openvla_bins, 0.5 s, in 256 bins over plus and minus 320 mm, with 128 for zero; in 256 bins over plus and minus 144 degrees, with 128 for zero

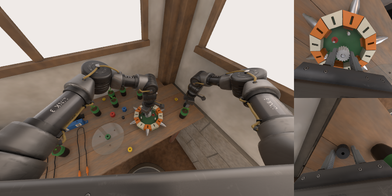R 332 59 831, -1 64 77, -23 74 -63, 50. L 11 112 710, 0 64 77, -54 64 -54, 38. Base. Head -3 50. Camera 1524, 0 -64 -77

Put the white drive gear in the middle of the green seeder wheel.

128 128 128 128 128 128 117 128 135 136 128 128 128 67 128 128 128 128 128
